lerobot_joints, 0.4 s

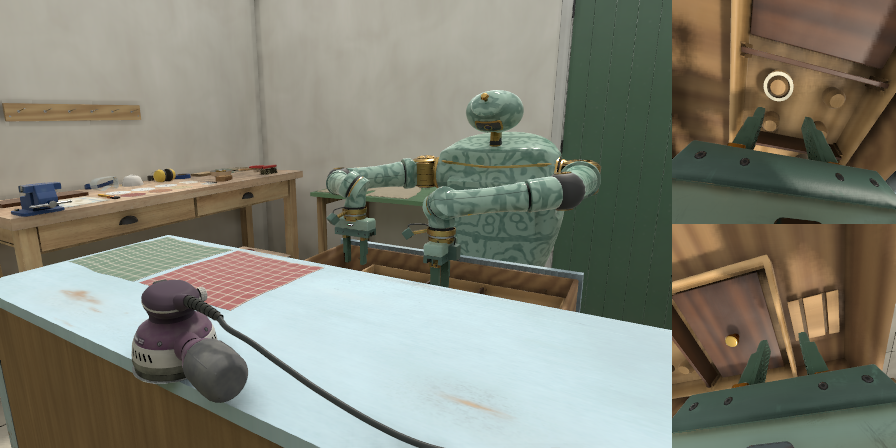R joints 101 49 -82 97 -131 115 9, 565 -268 97, 0 1 -100, 0 -100 -1, 41. L joints 109 5 -97 69 -118 101 -58, 593 -1 73, 1 1 -100, -100 0 -1, 53. Torso joints 174. Base. Camera 1622 386 486, -81 -55 -22, -56 83 -2
{"right_j1.pos": 101.4, "right_j2.pos": 49.4, "right_j3.pos": -82.4, "right_j4.pos": 96.9, "right_j5.pos": -130.9, "right_j6.pos": 114.8, "right_j7.pos": 9.1, "right_grip.pos": 37, "left_j1.pos": 108.6, "left_j2.pos": 5.1, "left_j3.pos": -97.5, "left_j4.pos": 68.9, "left_j5.pos": -117.7, "left_j6.pos": 101.2, "left_j7.pos": -57.9, "left_grip.pos": 48, "t1.pos": 173.5, "forward.pos": 0.0, "left.pos": 0.0, "turn_left.pos": 0.0}

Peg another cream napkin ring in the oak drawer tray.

{"right_j1.pos": 101.3, "right_j2.pos": 49.4, "right_j3.pos": -82.4, "right_j4.pos": 96.9, "right_j5.pos": -130.9, "right_j6.pos": 114.8, "right_j7.pos": 9.1, "right_grip.pos": 37, "left_j1.pos": 108.9, "left_j2.pos": 23.8, "left_j3.pos": -97.1, "left_j4.pos": 93.9, "left_j5.pos": -119.7, "left_j6.pos": 101.0, "left_j7.pos": -51.4, "left_grip.pos": 48, "t1.pos": 173.9, "forward.pos": 0.1, "left.pos": 0.2, "turn_left.pos": 0.0}
